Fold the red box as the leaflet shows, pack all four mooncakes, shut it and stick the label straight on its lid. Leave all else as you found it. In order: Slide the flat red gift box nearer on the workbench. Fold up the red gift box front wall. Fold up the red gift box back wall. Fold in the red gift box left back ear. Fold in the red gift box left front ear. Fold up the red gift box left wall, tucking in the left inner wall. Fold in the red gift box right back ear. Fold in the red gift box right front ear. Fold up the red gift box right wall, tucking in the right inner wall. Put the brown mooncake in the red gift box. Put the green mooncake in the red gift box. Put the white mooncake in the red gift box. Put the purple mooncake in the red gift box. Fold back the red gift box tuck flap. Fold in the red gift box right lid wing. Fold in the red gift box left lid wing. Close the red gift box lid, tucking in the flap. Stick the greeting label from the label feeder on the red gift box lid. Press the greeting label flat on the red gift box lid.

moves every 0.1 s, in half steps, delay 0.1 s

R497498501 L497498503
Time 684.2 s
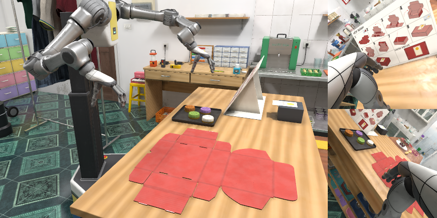C521 R442586495500600500600500500104t509490633i525612635m507613635r489613631e352556545 L558582630500600500400500500104t509510633i525388635m506387635r489387631e511507712

R497492501 L497492503
R498480504e503484497 L499480502e500484496
R498468504e503470499 L499468502e500472496
R497468503e503468499 L497468503e500470496
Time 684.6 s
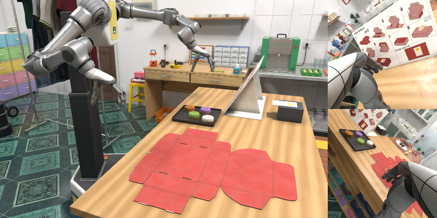C521 R442583495500600500600500500104t509490633i525612635m507613635r489613631e351555545 L558580630500600500400500500104t509510633i525388635m506387635r489387631e511505712

R497482503e503482499 L497482503
hold
hold
hold
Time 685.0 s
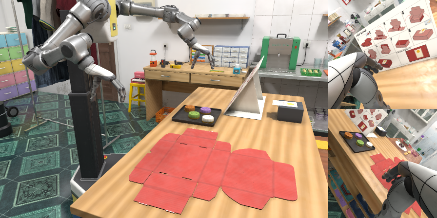C521 R442580495500600500600500500104t509490633i525612635m507613635r489613631e351550546 L558577630500600500400500500104t509510633i525388635m506387635r489387631e511501712

B500498499
B500494497
B499488495
L496498498 B498481492
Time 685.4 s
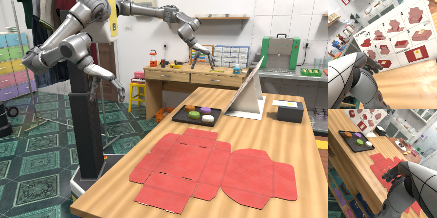C521 R441580494500600500600500500104t509490633i525612635m507613635r489613631e351550545 L558577628500600500400500500104t509510633i525388635m506387635r489387631e511501710

B498475489
B498469487
B497464485
B497459483
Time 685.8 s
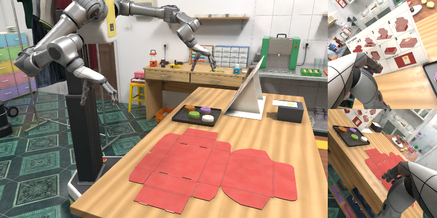C521 R435580480500600500600500496104t509490633i525612635m507613635r489613631e347550536 L556577611500600500400500504104t509510633i525388635m506387635r489387631e512501697

B497455480
B496451478
B495447477
B495444476
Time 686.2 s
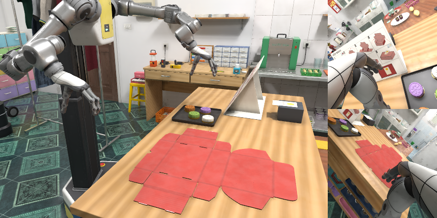C521 R423580458500600500600500491104t509490633i525612635m507613635r489613631e339550520 L551577581500600500400500509104t509510633i525388635m506387635r489387631e513501671

B495441475
B495439474
B495437473
B494436472
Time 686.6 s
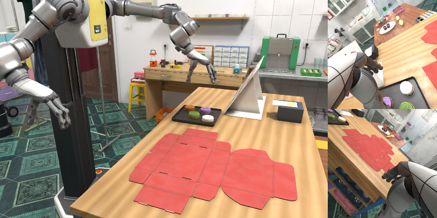C521 R405580431500600500599500483104t509490633i525612635m507613635r489613631e327550500 L543577544500600500401500517104t509510633i525388635m506387635r489387631e511501638

B494436472
B494437473
B495438473
B495439473
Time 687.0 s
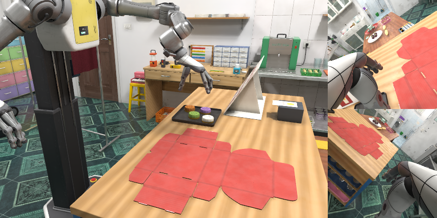C521 R384580404500600500597500475104t509490633i525612635m507613635r489613631e311550479 L530577505500600500403500525104t509510633i525388635m506387635r489387631e507501601

B495441474
B495444476
B495447477
R498496504 B496450479
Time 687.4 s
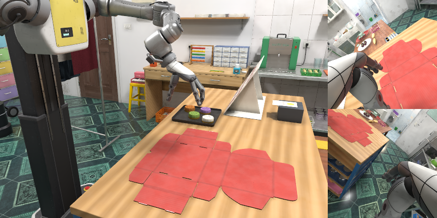C521 R363580381500600500595500468104t509490633i525612635m507613635r489613631e296550460 L517577471500600500405500532104t509510633i525388635m506387635r489387631e500501568

B496455481
B497460482
B497464484
B498470487
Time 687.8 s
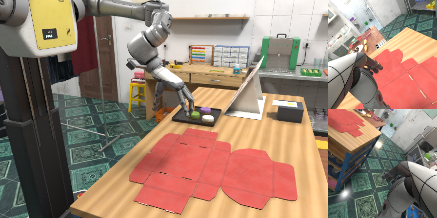C521 R346580364500600500593500463104t509490633i525612635m507613635r489613631e283550447 L504577446500600500407500537104t509510633i525388635m506387635r489387631e493501542

B498476490
B499481492
B499487494
B500494497
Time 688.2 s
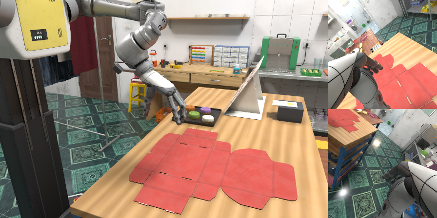C521 R337580356500600500592500460104t509490633i525612635m507613635r489613631e275550440 L498577433500600500408500540104t509510633i525388635m506387635r489387631e488501528

hold
hold
hold
hold
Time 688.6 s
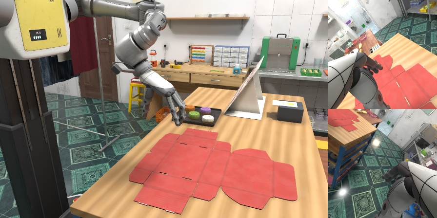C521 R337580356500600500592500460104t509490633i525612635m507613635r489613631e274550439 L497577432500600500408500540104t509510633i525388635m506387635r489387631e488501526

hold
hold
hold
hold
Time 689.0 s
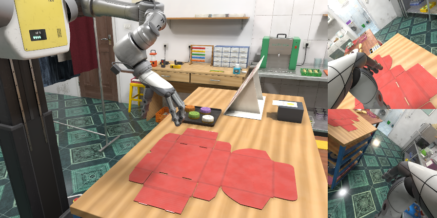C521 R336580355500600500591500460104t509490633i525612635m507613635r489613631e274550438 L497577432500600500409500540104t509510633i525388635m506387635r489387631e488501526

L498498504
L495500502498498504500
L484502497493494510500
L472504494487488520500e500510504
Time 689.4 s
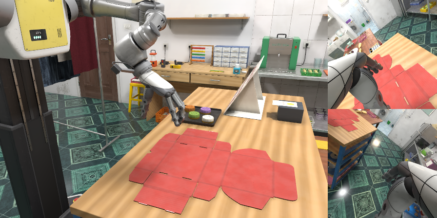C521 R336580355500600500592500460104t509490633i525612635m507613635r489613631e274550438 L496577432498600499408498539104t509510633i525388635m506387635r489387631e488501526

L458504490482482531500e500512504
L447502487477476542500e501520512
L436498483472468553500e502528521
L430486476467460564500e501534522
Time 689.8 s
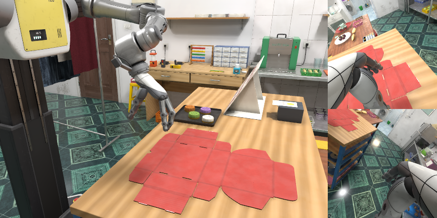C521 R336580355500600500592500460104t509490633i525612635m507613635r489613631e274550438 L486578428474595483406479527104t509510633i525388635m506387635r489387631e488504528

L429472469464452576500e500538524
L432454466464444587500e501542529
L444436462464436596500e499546532
L464418462467428606500e497548536
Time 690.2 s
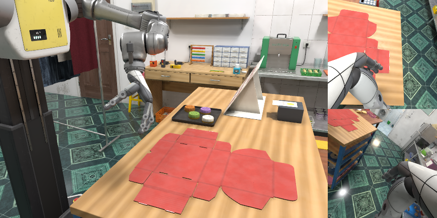C521 R336580355500600500592500460104t509490633i525612635m507613635r489613631e274550438 L470570419442561446426433505104t509510633i525388635m506387635r489387631e488511533

L493402466471422616500e494554539
L524392476473418626500e491558544
L560392487477416636500e488562547
L590402500478418643500e486562546
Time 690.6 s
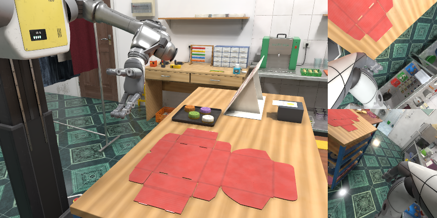C521 R336580355500600500592500460104t509490633i525612635m507613635r489613631e274550438 L471547410461500408503400499104t509510633i525388635m506387635r489387631e488521541

L584432502484428641500e482558536
L544478489488438630500e477552512
L550506485490436622500e476548505
L623510515487418619500e478548521
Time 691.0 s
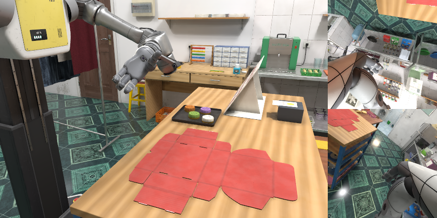C521 R337580356500600500592500460104t509490633i525612635m507613635r489613631e274550438 L488535408524484404580447529104t509510633i525388635m506387635r489387631e485531548

L697516565485404618500
L721538613482400616500
L705570645481400614500e478546554
L672596661482402610500e475546548
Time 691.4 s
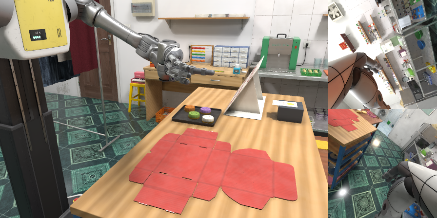C521 R337580355500600500592500460104t509490633i525612635m507613635r489613631e274550438 L530543424578524442555519581104t509510633i525388635m506387635r489387631e482538555

L633614665485408605500e476540544
L591622665486412597500e477536542
L558622661487416588500e479532539
L530616651491422579500e480524535
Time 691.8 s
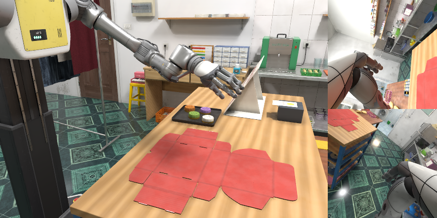C521 R336580355500600500591500460104t509490633i525612635m507613635r489613631e274550438 L555570459562577485472540587104t509510633i525388635m506387635r489387631e478546566

L508604637493432571500e482520531
L490590622497440562500e483516528
L478576604498448554500e487514525
L474560585500456544500e490510517
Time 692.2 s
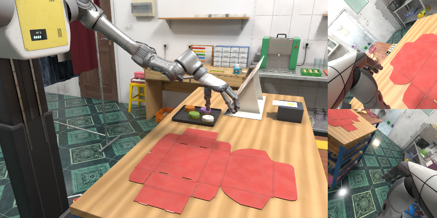C521 R336580355500600500592500460104t509490633i525612635m507613635r489613631e274550438 L555592487520598500421516559104t509510633i525388635m506387635r489387631e474551574

L475546566502466536500e494506513
L478532549501474527500
L485520533502484516500
L493508516503492508500
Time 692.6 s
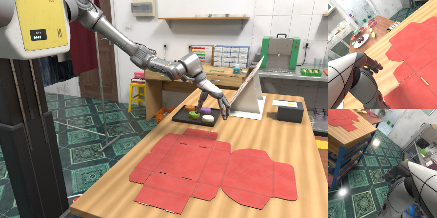C521 R336580355500600500592500460104t509490633i525612635m507613635r489613631e274550438 L549601499496600501408496539104t509510633i525388635m506387635r489387631e472553578

hold
hold
hold
hold
L498496504
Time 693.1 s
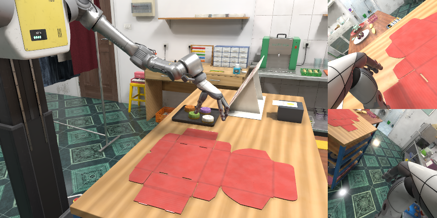C521 R336580355500600500592500460104t509490633i525612635m507613635r489613631e274550438 L548602501494600503407494537104t509510633i525388635m506387635r489387631e472553578

L498496505
hold
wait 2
R499500502
R507506499501502498500
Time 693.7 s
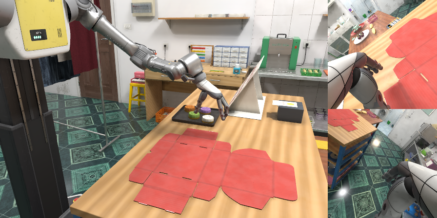C521 R336580355500600500592500460104t509490633i525612635m507613635r489613631e274550438 L548602501494600503407494537104t509510633i525388635m506387635r489387631e472553578

R518518493502504495500
R534532487503508493500e536536492
R553546484505512489500e552550492
R574558480504512486500e568560490
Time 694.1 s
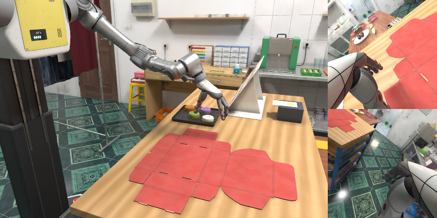C521 R340584353503600502590498457104t509490633i525612635m507613635r489613631e278554437 L548602501494600503407494537104t509510633i525388635m506387635r489387631e472553578

R597568479506512485500e583566486
R622574481507514484500e601570483
R648576486510514483500e618572484
R677574495510510483500e636568483
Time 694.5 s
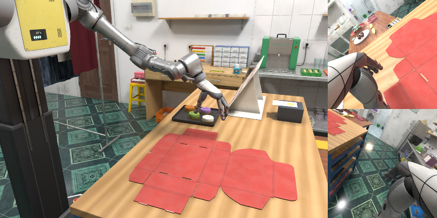C521 R361598349514599507585491448104t509490633i525612635m506613635r489613631e295567434 L548602501494600503407494537104t509510633i525388635m506387635r489387631e472553578

R705566507507506484500e651560485
R729552520507502484500e665550487
R747532534505498485500
R761510552503494488500
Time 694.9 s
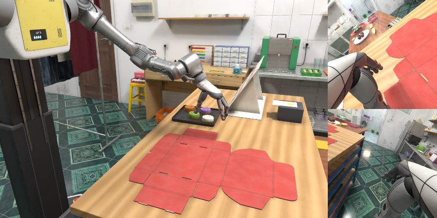C521 R403613349527595514581486443104t509490633i525612635m506613635r489613631e326580430 L548602501494600503407494537104t509510633i525388635m506387635r489387631e472553578

R766498582503488497500
R755492615506482511500e670488492
R729486636503478523500e654472487
R695476634497480527500e639462487
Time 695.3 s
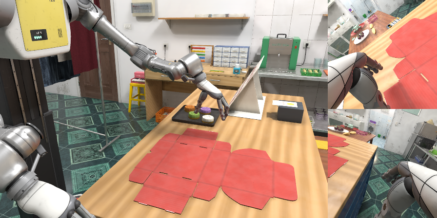C521 R458615365526594522586488450104t509490633i525612635m506613635r489613631e362581428 L548602501494600503407494537104t509510633i525388635m506387635r489387631e471553579

R661468621489484526500e627456490
R628462600481488524500e612454495
R602458580479490519500e596456496
R580460561478494514500e579458500
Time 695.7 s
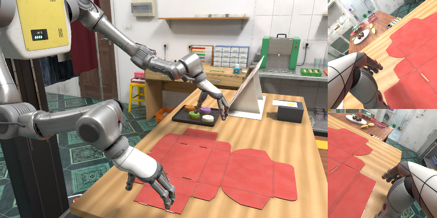C521 R493610390504598518592504461104t509490633i525612635m506613635r489613631e388573425 L548602501494600503407494537104t509510633i525388635m506387635r489387631e471553579

R559466545481498509500e561464501
R539472530484498506500e545472502
R521482518e529482499
R508490508497500501500
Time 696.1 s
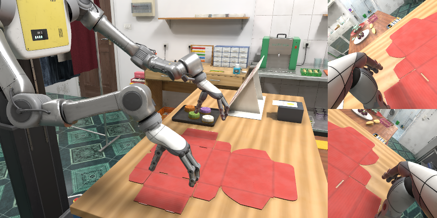C521 R507603400495600504592506463104t509490633i525612635m506613635r489613631e401566426 L548602501494600503407494537104t509510633i525388635m506387635r489387631e471553579

hold
hold
hold
R497498501
hold
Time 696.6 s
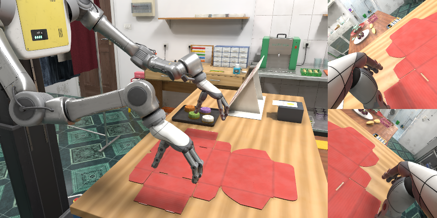C521 R508602401494600502592507462104t509490633i525612635m506613635r489613631e403565426 L548602501494600503407494537104t509510633i525388635m506387635r489387631e471553579

R495496502
hold
hold
hold
R497534501e495498482 L497534501
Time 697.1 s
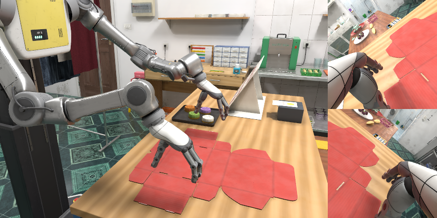C521 R508602401494600503592506462104t509490633i525612635m506613635r489613631e402565426 L548602501494600503407494537104t509510633i525388635m506387635r489387631e471553579

R497572501e491500485 L497572501
R496592500e491500490 L497592501
R497586503499500497500e496498494 L496586498498502499500
R494568504 L494566499
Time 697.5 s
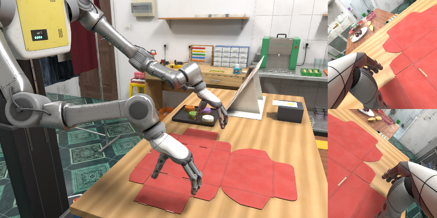C521 R508614401494600502592507463104t509490633i525612635m506613635r489613631e400565423 L548614501494600503407493537104t509510633i525388635m506387635r489387631e469556576

R492546508 L489544500
R486522516 L478522499
R479506523 L469506497
R472502523 L464502502
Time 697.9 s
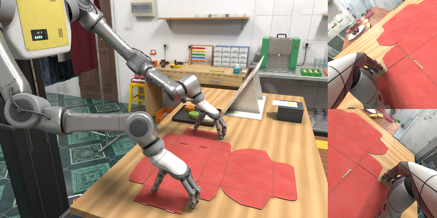C521 R507625403495600502593506462104t509490633i525612635m506614635r489613631e399567424 L547625501494600502408494538104t509510633i525388635m506386635r489387631e466560574

R469502517 L466502507
R463502514m500498501 L464502513m500503501
R456502516 L456502516
R448500519m500497501 L450500519
